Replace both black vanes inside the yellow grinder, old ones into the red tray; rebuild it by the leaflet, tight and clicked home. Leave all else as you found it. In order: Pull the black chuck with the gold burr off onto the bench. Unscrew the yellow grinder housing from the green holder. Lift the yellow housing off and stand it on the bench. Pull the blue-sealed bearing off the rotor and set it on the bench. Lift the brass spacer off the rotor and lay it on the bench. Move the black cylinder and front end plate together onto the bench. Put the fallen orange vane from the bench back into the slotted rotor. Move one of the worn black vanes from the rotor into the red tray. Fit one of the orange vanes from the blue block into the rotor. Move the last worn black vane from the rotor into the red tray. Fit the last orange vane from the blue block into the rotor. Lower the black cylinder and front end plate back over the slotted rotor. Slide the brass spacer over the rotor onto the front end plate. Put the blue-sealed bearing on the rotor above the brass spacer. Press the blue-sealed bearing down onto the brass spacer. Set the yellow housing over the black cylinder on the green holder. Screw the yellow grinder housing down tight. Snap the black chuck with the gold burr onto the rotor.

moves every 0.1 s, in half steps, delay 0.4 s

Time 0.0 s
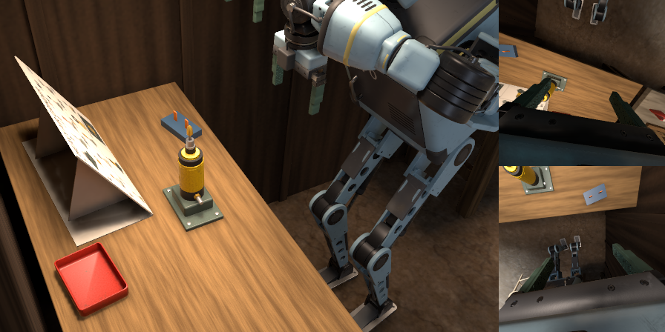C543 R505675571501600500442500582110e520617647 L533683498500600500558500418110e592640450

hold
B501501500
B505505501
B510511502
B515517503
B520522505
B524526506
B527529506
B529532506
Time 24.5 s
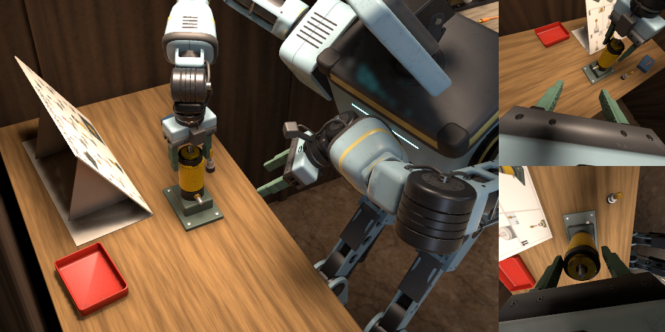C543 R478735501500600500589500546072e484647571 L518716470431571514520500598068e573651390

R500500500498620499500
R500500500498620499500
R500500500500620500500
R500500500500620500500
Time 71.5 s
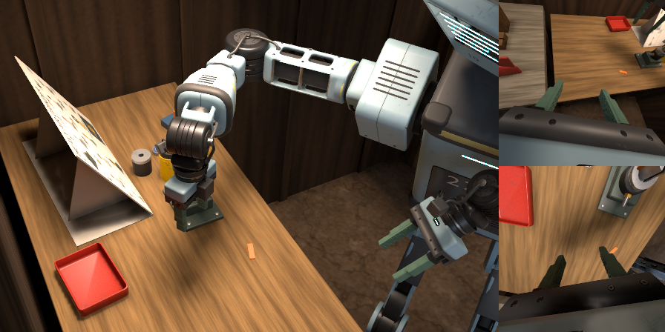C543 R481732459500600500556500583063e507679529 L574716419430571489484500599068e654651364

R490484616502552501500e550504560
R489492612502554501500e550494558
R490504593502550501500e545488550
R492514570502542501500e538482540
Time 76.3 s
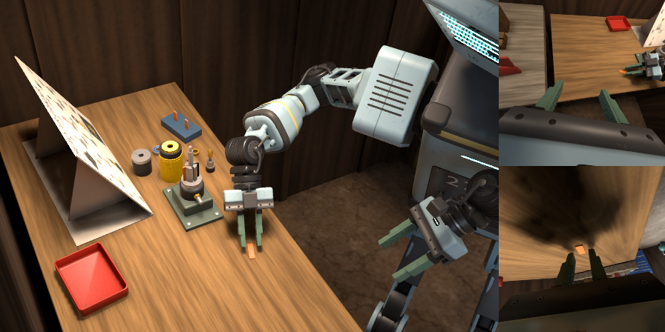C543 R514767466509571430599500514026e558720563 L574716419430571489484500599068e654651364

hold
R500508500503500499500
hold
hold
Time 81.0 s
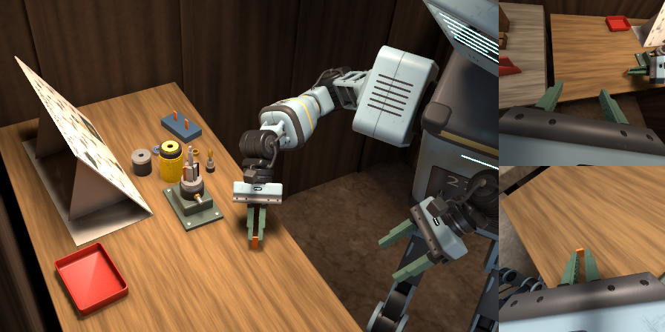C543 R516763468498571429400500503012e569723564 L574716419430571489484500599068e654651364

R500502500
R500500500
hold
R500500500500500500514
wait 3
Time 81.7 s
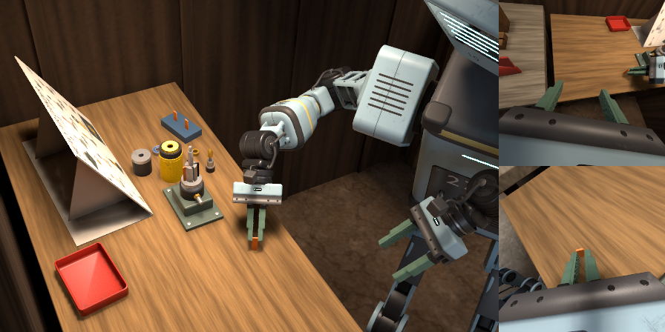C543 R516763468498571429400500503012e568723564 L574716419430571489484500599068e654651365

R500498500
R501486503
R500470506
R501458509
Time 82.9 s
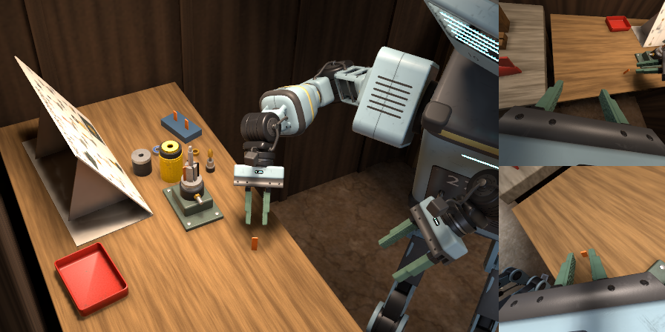C543 R516751470498571429400500503026e568719566 L574716419430571489484500599068e654651365

R500492500511460538500
R498494499513444550500
R498498499515436555492
R499498497516436553500
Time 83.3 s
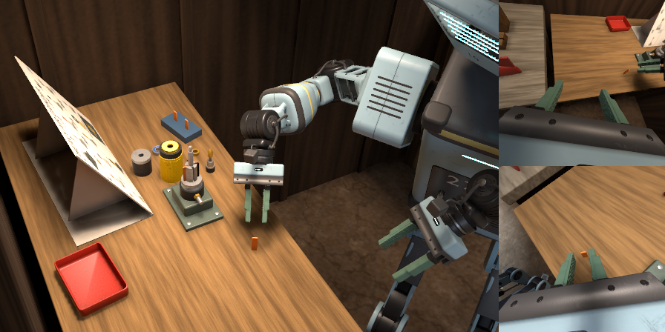C543 R516750470498571430400498501026e568719566 L574716419430571489484500599068e654651365

R497500497515438549500
R497500497515432549500e459468501
R497500497517424551500
R497500497518420554500
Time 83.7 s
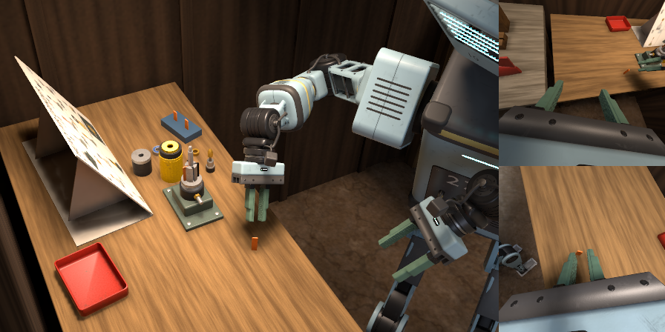C543 R516749470498577436416464459018e563715567 L574716419430571489484500599068e654651365

R497500497517418551500
R496500494518416548500
R496502494519414546500e449462487
R495502496518412543500
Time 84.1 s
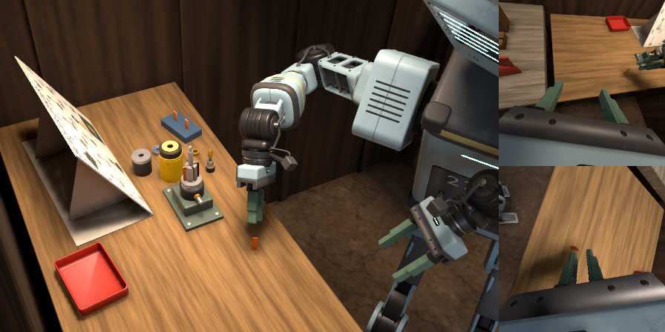C543 R515749469499584446467448421018e554709567 L574716419430571489484500599068e654651365

R497502497517410539500
R497500497518408537500
R498500495517410534500e457466479
R498502495517408532500
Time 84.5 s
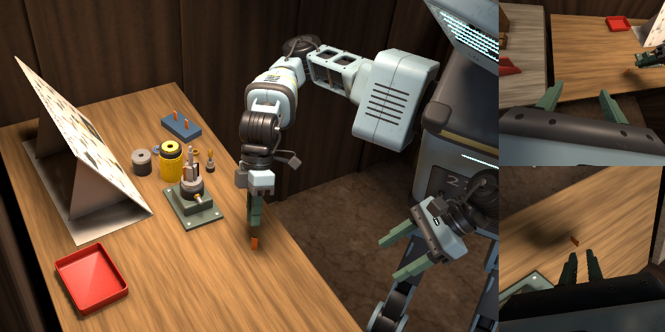C543 R514750468499590456538460417018e544702565 L574716419430571488484500599068e654651365

R497502497516406530500
R495502496516406525500
R497502497517404524500
R498504495518404520500e465492469
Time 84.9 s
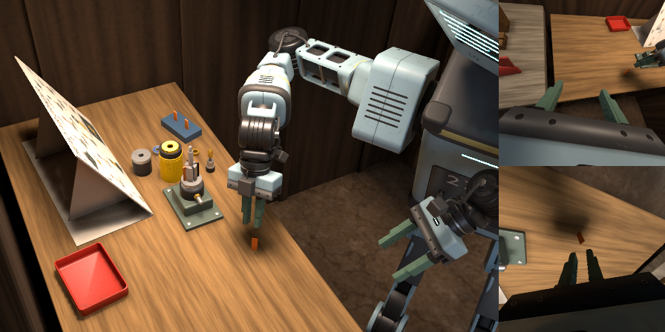C543 R514750467500595468591487460018e535695561 L574716419430571489484500599068e654651365

R498504495517406517500
R497502497516410515500
R498502499515416510500
R499504497514424508500
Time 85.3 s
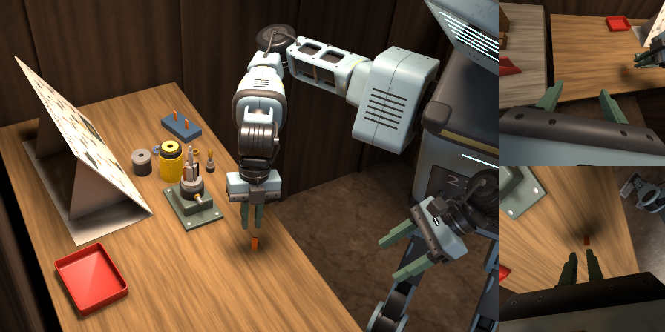C543 R513751467500598479595506529018e526690555 L574716419430571489484500599068e654651365

R499504497513430505500
R498504499512432502500
R497506501510434502500
R500512500508452501500
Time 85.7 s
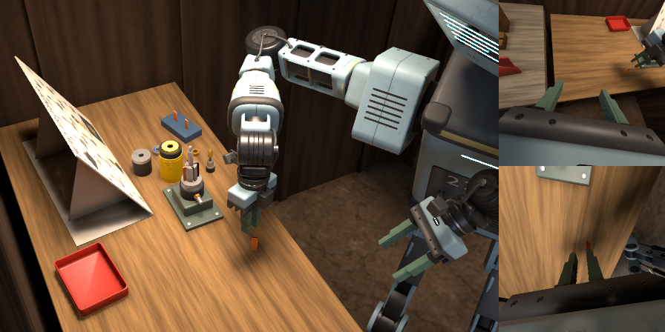C543 R513751466500600491557508582018e520688549 L574716419430571489484500599068e654651365

R500518500504472500500
R500514500502486501500
hold
R500500500500500500500
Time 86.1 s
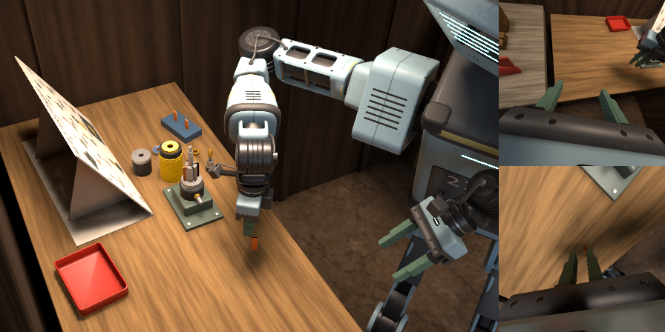C543 R512753466500600498512502599018e516686544 L574716419430571489484500599068e654651365

hold
R500502500
R504512501
R508522501
R508532501500498500500
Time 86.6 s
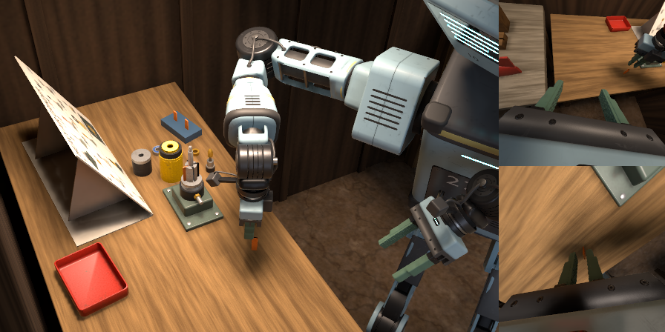C543 R512755466500600500503500600018e515685542 L574716419430571489484500599068e654651365

R504536501
R500532500
R500524500500500500482
hold
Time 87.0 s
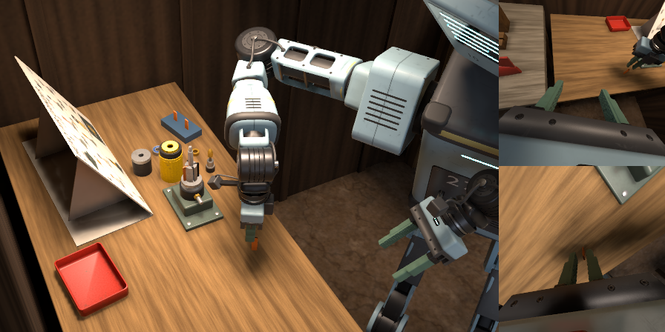C543 R514758466500600500502500600018e514685542 L574716419430571489484500599068e654651364

hold
R500500500
R500498500
R500482500
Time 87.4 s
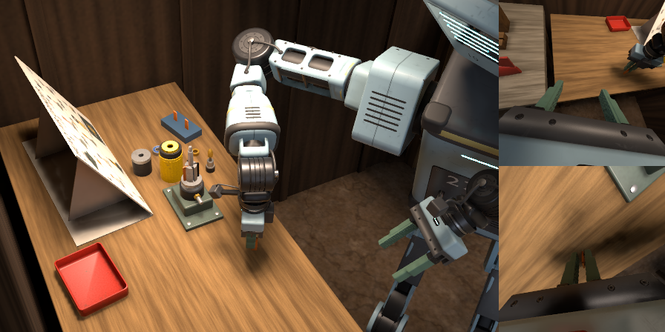C543 R514765466500600500502500600005e513685540 L574716419430571489484500599068e654651364

R500460500500506500500
R497440503500532500500
R493428508500560500500
R486426514500584500500
R478432517500598500500
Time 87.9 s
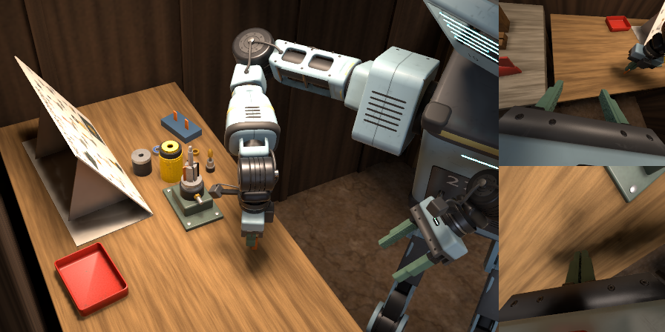C543 R514763466500600500502500600002e513685540 L574716419430571489484500599068e654651364

R475440520500602500500
R472446523500604500500e513508516
R471454525500604500500e511504511
R468458526500604500500e511508511
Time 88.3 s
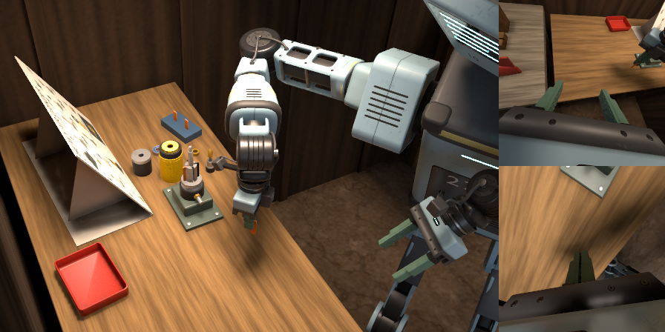C543 R512749468500600500541500591002e517687545 L574716419430571489484500599068e654651365

R467462526500606500500e509506510
R468466526500604500500
R468468528502604501500
R467470526501604503500
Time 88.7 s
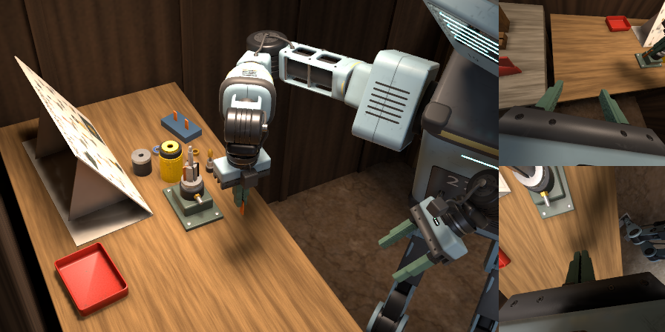C543 R506737473500600500593500537002e520690548 L574716419430571489484500599068e654651364

R468474526500606500500
R468478526500606500500e505502504
R467480526500604500500e502484505
R467482526502604501500e502478507
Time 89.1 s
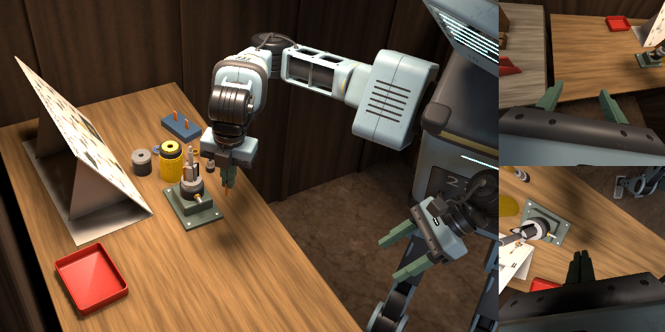C543 R499729478500600500592500460002e522692550 L574716419430571489484500599068e654651364

R471486525502604501500e502488505
R469488525499604502500e505484508
R472494523500604500500e505486508
R475500520500602500500
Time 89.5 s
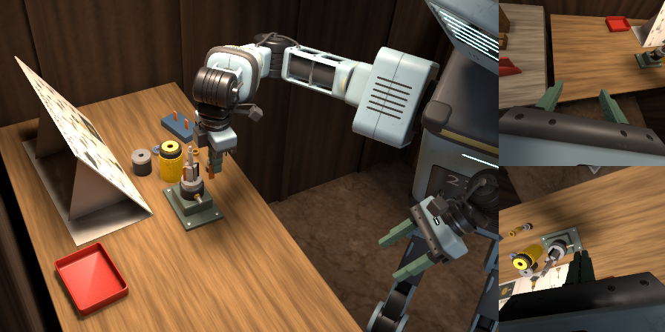C543 R491723484500600500536499407002e523691551 L574716419430570489484500599068e654651365

R479506515502596501500
R484512513502582501500
R487522517500556500500
R488530519500534500500
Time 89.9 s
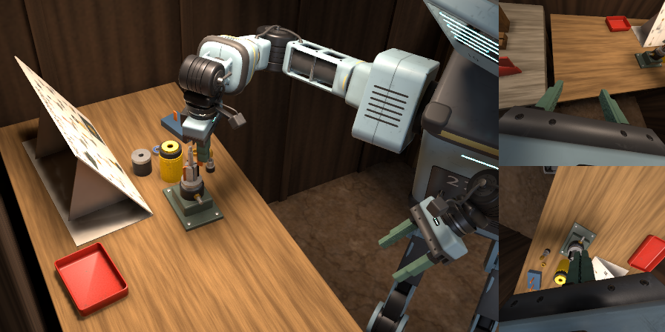C543 R485721489500600500460500408002e524688553 L574716419430571489484500599068e654651364

R493530512500516500500
R496526505
R499516502
R500506500
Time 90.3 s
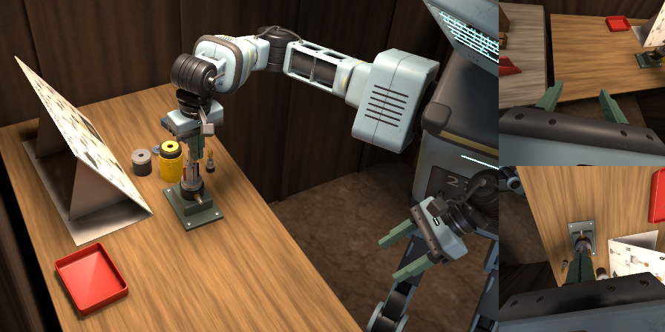C543 R481724493500600500416500446002e525689553 L574716419430571489484500599068e654651365

hold
hold
R500504500
R501510498
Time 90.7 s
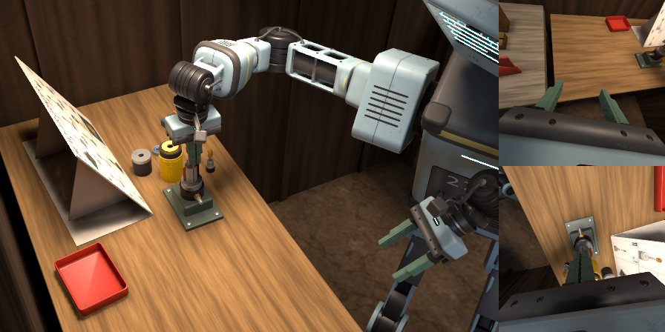C543 R480729495500600500412500453002e526690555 L574716419430571489484500599068e654651365

R501514498
R500514500
hold
hold
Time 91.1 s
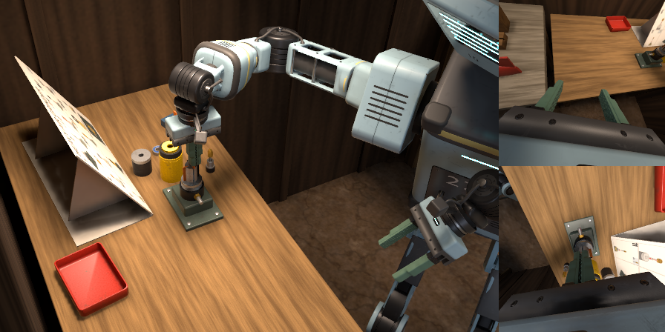C543 R480730494500600500412500452002e526690555 L574716419430571489484500599068e654651365

hold
R500512500
R500526500
R500534500
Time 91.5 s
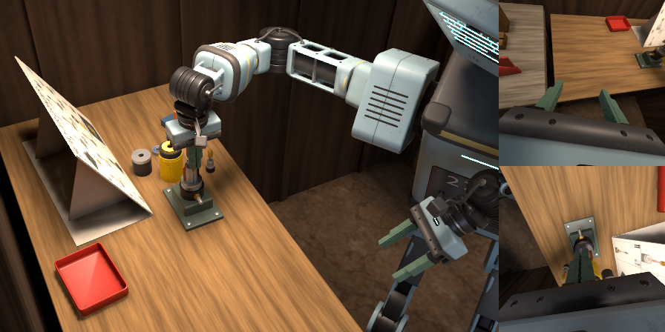C543 R480732494500600500412500452002e526690555 L574716419430571489484500599068e654651364

R498534499e503498503
R500530500e501492503
R500522500e503498503
R500512500e502504501
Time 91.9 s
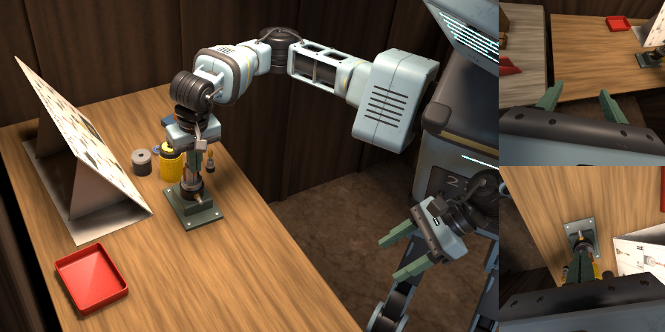C543 R480736494500600500412500452002e527691555 L574716419430571489484500599068e654651365

R500504500500500500516e500500500
hold
hold
hold
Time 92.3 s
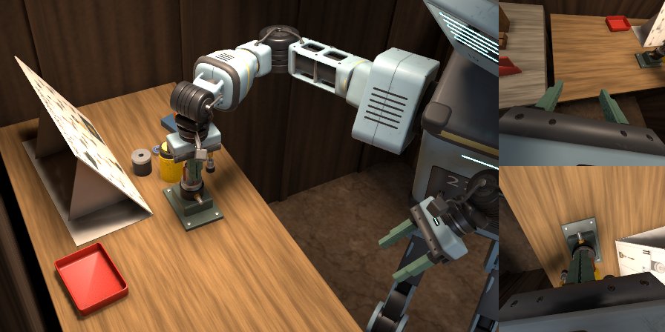C543 R480741494500600500412500452002e527690556 L574716419430570489484500599068e654651364

R500496500
R500484500
R500470500
R500464500
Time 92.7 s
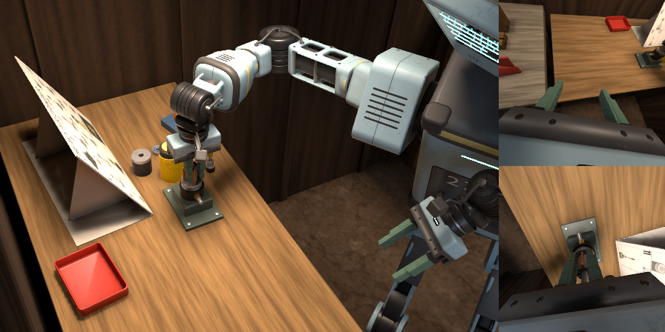C543 R480741494500600500412500452018e527690556 L574716419430571489484500599068e654651364

R500468500
R500482500
R500494500
hold
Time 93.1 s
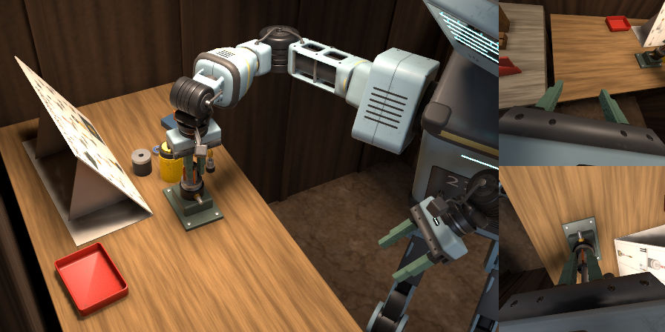C543 R480737494500600500412500452018e527690556 L574716419430571489484500599068e654651365

hold
R507500503500464500500
R514502508500428500500
R516502515500408500500
R512502520500398500500e518500515
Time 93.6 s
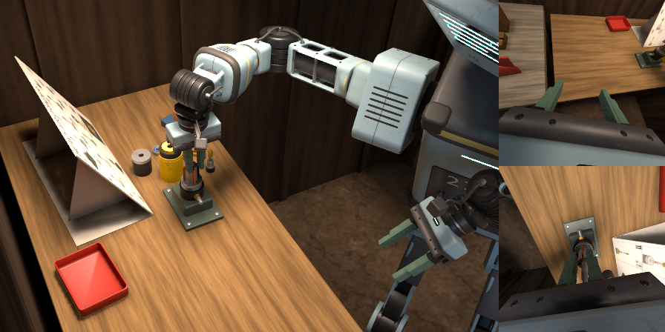C543 R480734494500600500412500452018e526690555 L574716419430571489484500599068e654651365

R508500523498394499500e518496515
R504502523498394499500e518496515
R500502522500398500500
R495502518500410500500
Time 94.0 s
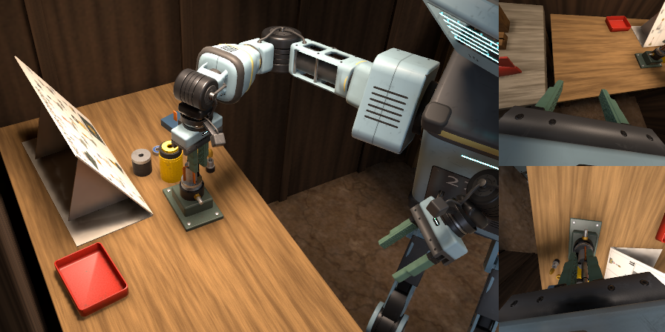C543 R482734496500600500441500419018e529691557 L574716419430571489484500599068e654651365

R496516511500438500500
R496530505500466500500
R497534503500486500500
R499532502500496500482
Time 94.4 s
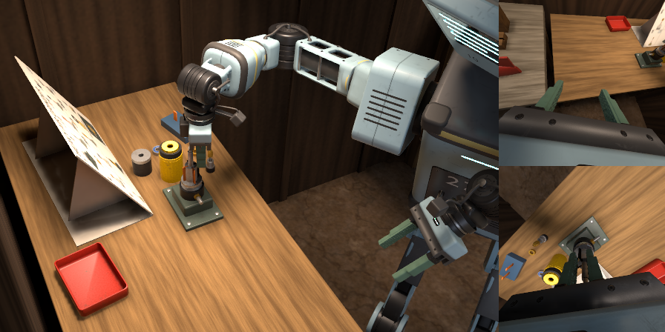C543 R483734501500600500515500401018e532690560 L574716419430571489484500599068e654651364

R500520500
hold
hold
R498498499
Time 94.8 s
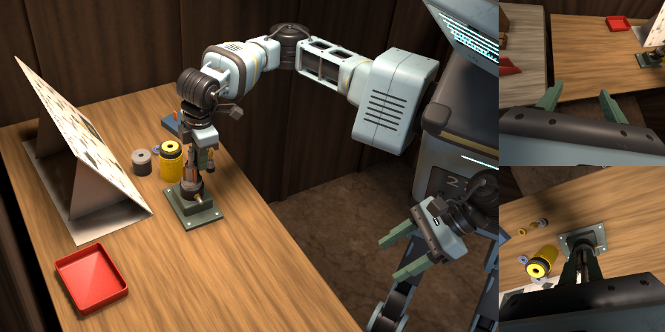C543 R482739502500600500545500411018e533691561 L574716419430571489484500599068e654651364

R500482500
R500462500
R500448500
R502444501
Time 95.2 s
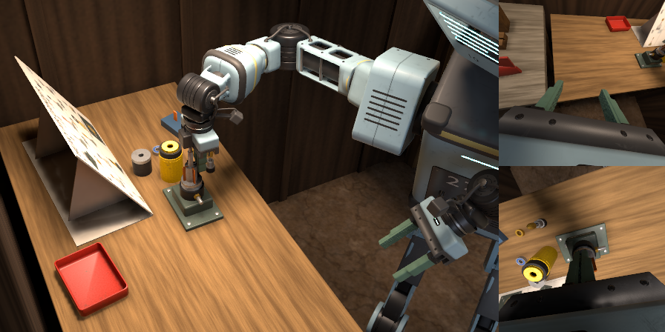C543 R482741503500600500545500411002e533691561 L574716419430571489484500599068e654651364

R509454504
R514468508
R510484506
hold
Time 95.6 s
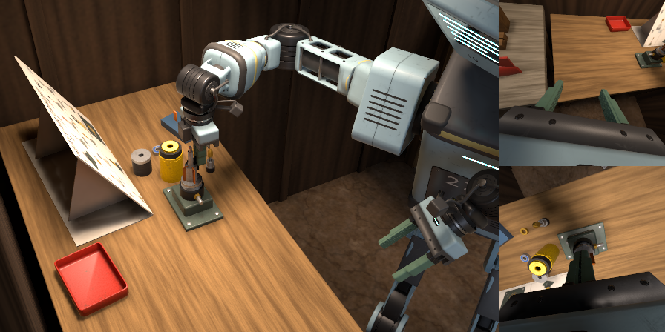C543 R482735503500600500545500411002e533691560 L574716419430571489484500599068e654651364

hold
hold
R502476501
R502450501
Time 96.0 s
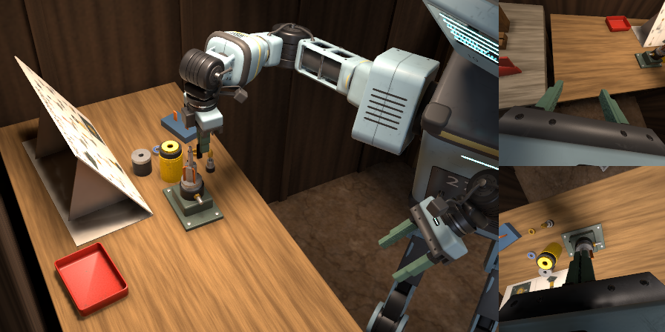C543 R484727504500600500545500411002e533691561 L574716419430571489484500599068e654651364

R500434500e483482489
R497436497502502501500
R487460484502508507500
R470490467503516514500
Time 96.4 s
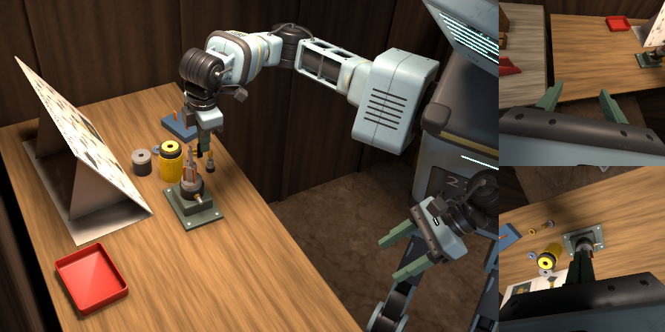C543 R485725504500600500545500411002e533691561 L574716419430571489484500599068e654651364

R448512441504524519500
R428522419505528521500
R420528407504526523500
R419530404501524524500
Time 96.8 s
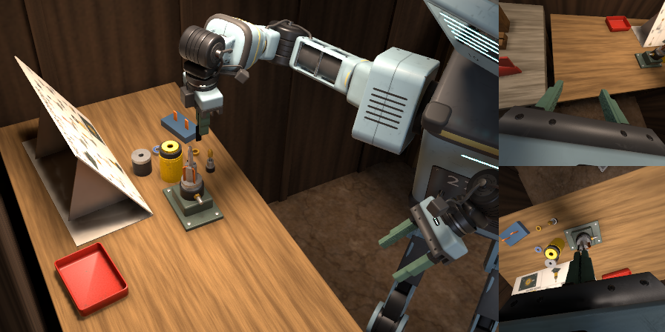C543 R483713502498600500543501410002e529688558 L574716419430571489484500599068e654651365

R420534403500524523500
R419536404498524523500
R420540403497524525500
R423542406497522525500
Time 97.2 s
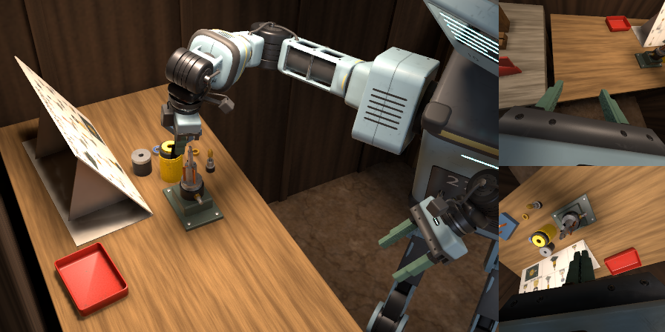C543 R470717486484599505525509404002e518683547 L574716419430571488484500599068e654651365

R422546408497522525500
R423550410495522524500e470478390
R427560412495522524500e481474383
R431566418493520523500e488482375
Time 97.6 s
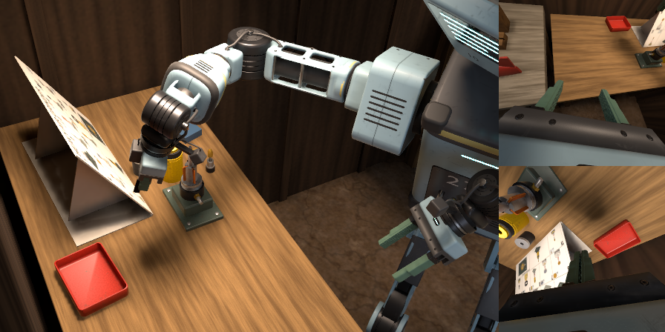C543 R453725466470595509505511401002e507678529 L574716419430571488484500599068e654651365

R444572433493518523500e496502387
R457572451494516521500e503514403
R474564473495510513500e506516434
R487550489497506507500e505516459
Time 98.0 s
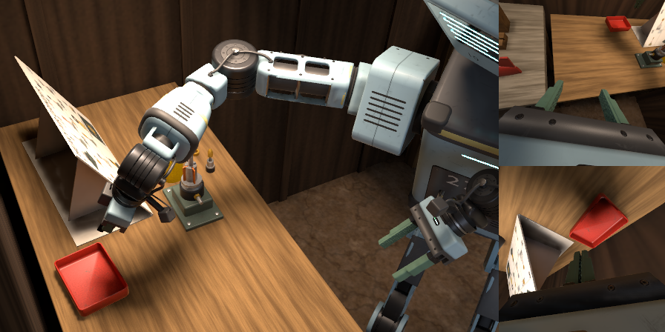C543 R437737446456589513487508401002e500673504 L574716419430571488484500599068e654651365

R496530499e503508480
R500510500499500502500
hold
hold
